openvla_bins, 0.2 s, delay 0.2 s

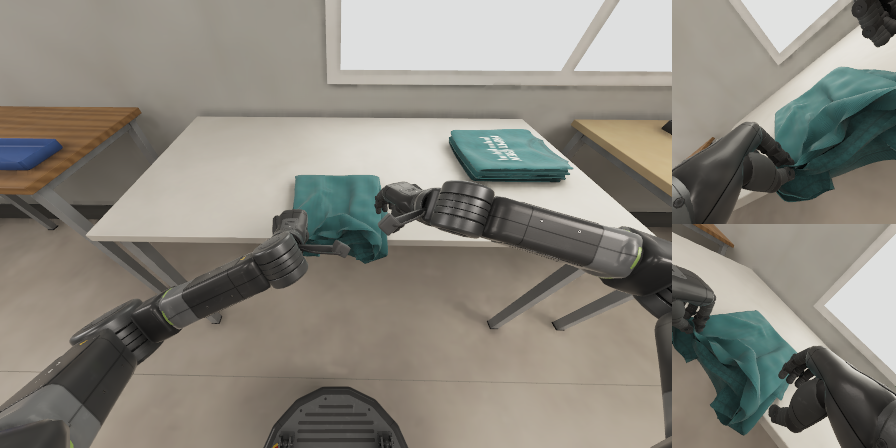R 118 -13 550, -8 48 88, -32 -84 43, 40, tips 15 19 124, 21 74 126, 4 74 125, -13 75 122, -28 77 109. L -87 31 601, -2 36 93, 7 93 -36, 0, tips 15 -38 125, 21 -51 126, 5 -50 126, -12 -47 121, -28 -49 109. Base. Head 0 42. Camera 1309, 0 -67 -75

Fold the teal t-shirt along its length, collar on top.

128 128 128 128 128 128 106 128 128 128 128 128 128 128 128 128 128 128 128 128 128 128 127 131 126 142 133 134 0 128 128 128 128 128 128 128 128 128 128 128 128 128 128 128 128 128 128 128 128
